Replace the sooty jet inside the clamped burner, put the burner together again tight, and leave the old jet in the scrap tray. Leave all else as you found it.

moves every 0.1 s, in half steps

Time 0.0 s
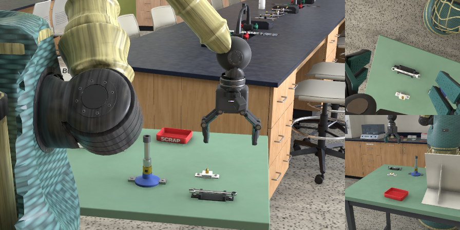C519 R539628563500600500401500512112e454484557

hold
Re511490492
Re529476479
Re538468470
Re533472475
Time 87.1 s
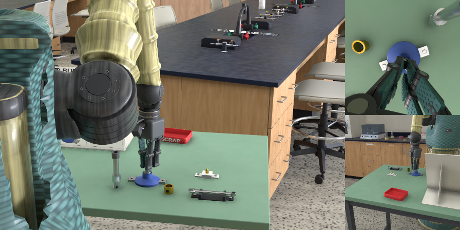C519 R483667615500600500426500568009e472494580

R497496501500470500500
hold
R500496500
hold
R500496500500500500510
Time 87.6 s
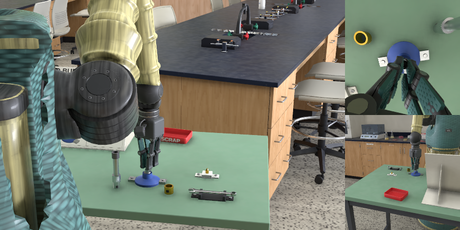C519 R483667616500600500418500557009e472494580

hold
hold
hold
R501500498500512500500
R502500496500546500500
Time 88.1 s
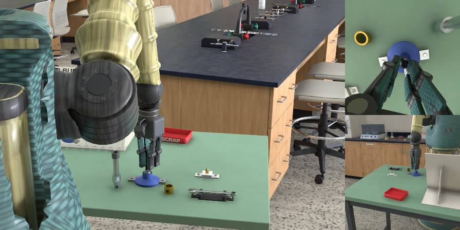C519 R483666616500600500420500560019e471494580

R504500493500580500500
R505500491500598500500
R503500490500606500500
R501500489500610500500
R498500490500610500500
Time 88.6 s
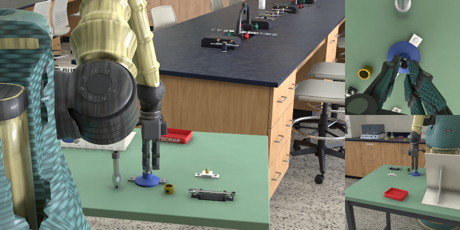C519 R484667613500600500500500600019e460495581

R497498489500608500500
R494500490500608500500
R493500492500608500500
R492500494498608499500
R489500494498608499500
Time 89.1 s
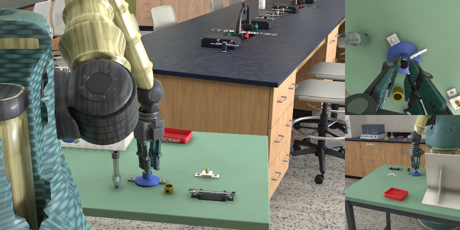C519 R483666611500600500587500549019e438500581

R488500496500606500500
R490500497500596500500e463514497
R493500501500588500500e493500496
R495500502500584500500e501498498
R494500503500584500500e505496498
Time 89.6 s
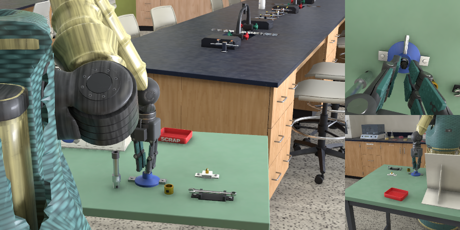C519 R480667611500600500592500461019e428504580

R491498504500584500500e501498498
R493498505500584500500e496500498
R495500506500584500500e503498499
R496500507500584500500e499502502
R498500508500584500500e497502501
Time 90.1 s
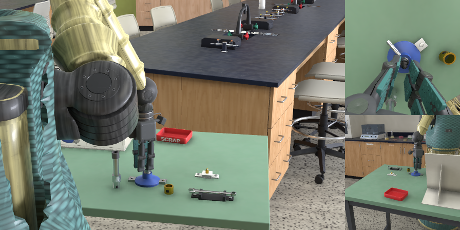C519 R478666612500600500535500406019e428504580

R498500508500584500500e505500503
R498500508500584500500e502502501
R503498508500584500500e499502502
R503500506500584500500e505500503
R503500506500584500500e496506503
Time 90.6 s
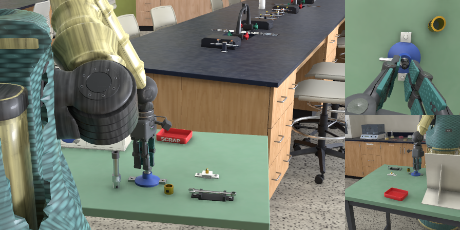C519 R479666615500600500456500410019e428504580

R503500506499584502500e496506503
R503498506499578502500e514496503
R504498505500568500488e535486502
R504500502500546500500e533486501
R502500501500518500500
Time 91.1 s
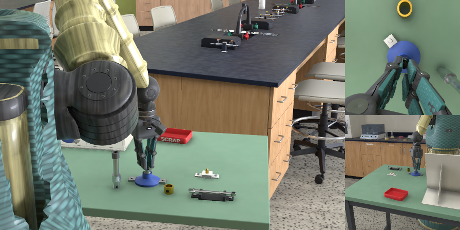C519 R480666616500600500410500457009e433503581

hold
hold
R498500499500476500497
R496498495500438500497e544478498
R493498492500410500497
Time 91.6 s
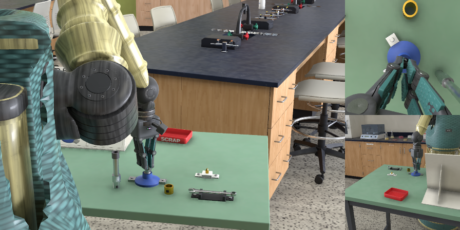C519 R479666616500600500421500439009e437501581

R494498490500396500500e579470496
R495498488500390500500e586472495
R497498487499388502500e581478497
R499498488499388502500e574482496
R502498488499388502500e570486496
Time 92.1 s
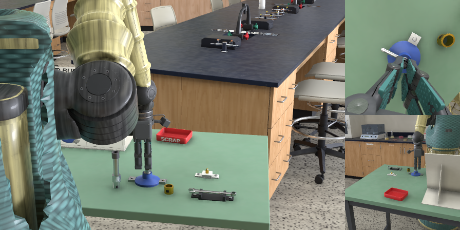C519 R478667613500600500514500401009e458494580

R506498489499388502500e562490494
R507498490500388500500e557492494
R508498493500394500500e540494496
R509496496498400499500e522496498
R508496497498402499500e510498498
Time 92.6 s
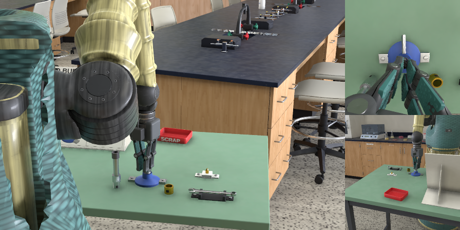C519 R480667611500600500593500463009e471492579

R510496498500404500500
R509496500500404500500
R508496502500404500500
R507496504501402498500
R506496505503402499500
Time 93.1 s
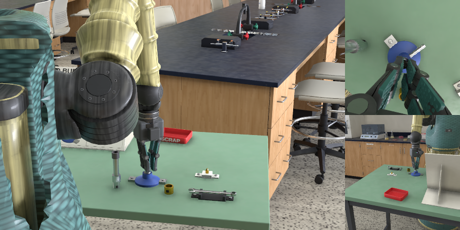C519 R483666611500600500585500553009e473492579

R505496507502404501500
R505496507500404500500
R503496508500402500500
R500496509502402501500
R500496509502400501500
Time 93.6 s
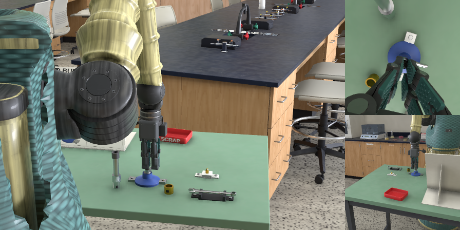C519 R484666613500600499507501600009e474493579

R497496510502400501500
R496494507502414501500
R495492504502434501500
R496494503500462500500
hold
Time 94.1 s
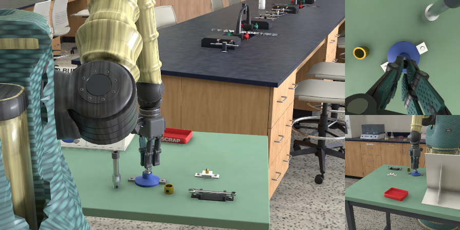C519 R483665615500600500441500581009e472493579

hold
hold
R502482501e485488490
R503466508e471478483
R508464538e460488490
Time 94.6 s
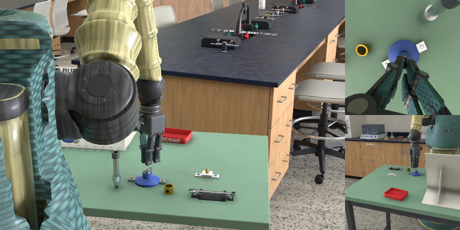C519 R484662616500600500441500581009e469490577

R512472572e463506506
R518488595500500500500e478524520
R522498606e484538530
R525502608e474548536
R524500607e478552538
